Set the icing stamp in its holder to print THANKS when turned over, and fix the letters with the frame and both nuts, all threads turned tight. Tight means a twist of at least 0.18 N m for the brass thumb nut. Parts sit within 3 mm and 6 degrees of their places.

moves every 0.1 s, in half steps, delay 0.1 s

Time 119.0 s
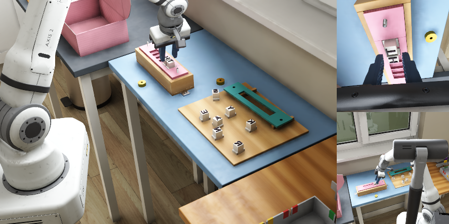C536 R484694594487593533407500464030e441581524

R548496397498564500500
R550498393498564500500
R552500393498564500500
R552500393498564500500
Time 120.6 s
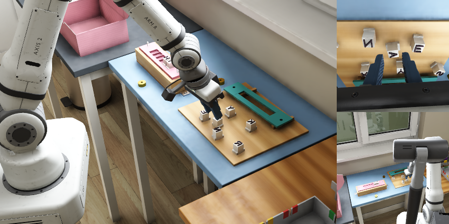C536 R514703530527595518444500583030e444575500

R502506504500496500500
R507516505500492500500
R509528507500492500500
R511534507500494498500
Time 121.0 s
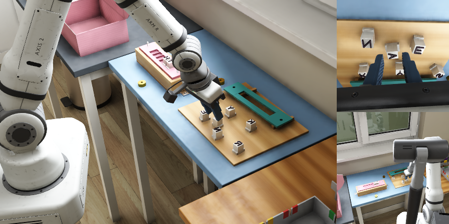C536 R515705531526595519441500581030e446576501

R509532507
R507522505
R502512502
hold
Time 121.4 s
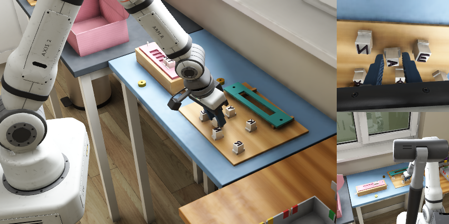C536 R517711532527594520440500580030e451579503

R500500500
hold
hold
hold
R500498500500500500484
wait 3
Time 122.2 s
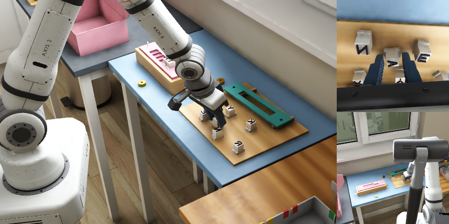C536 R517711532527594520440500580030e451579503

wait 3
R500500500500500500494
hold
hold
R500486500
R498470502500502500500
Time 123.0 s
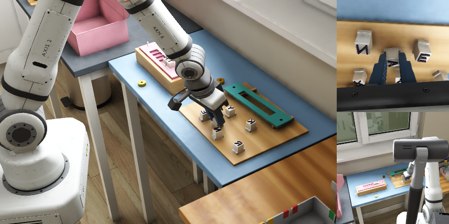C536 R517711532527594520440500580019e451579503

R492442515500510500500
R485426530500520500500
R477428547500532500500
R473442558500540500500
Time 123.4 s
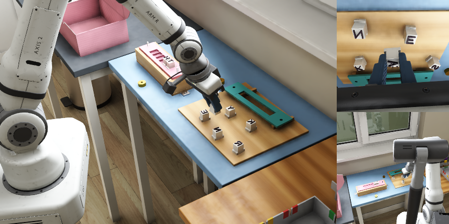C536 R515699536528594517448500585019e443575502

R468458568500548500500
R465468575502552500500
R461478581502556500500
R458486588502560502500
